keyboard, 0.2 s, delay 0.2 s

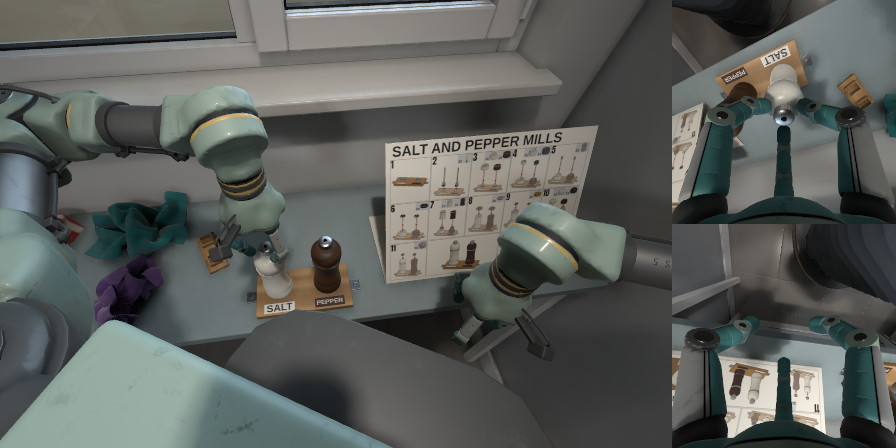R 239 526 196, 0 100 0, -97 0 22, 63, tips 0 -40 147, 34 20 147, -34 20 146. L -123 441 291, 0 100 0, -97 0 -26, 35, tips 0 25 147, 22 -12 147, -22 -13 147. Base. Head 21 52. Camera 613, 0 79 61, 100 0 0

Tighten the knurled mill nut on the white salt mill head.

L> e5 x11 thumb 0 -1 0 index -1 1 0 middle 1 1 0
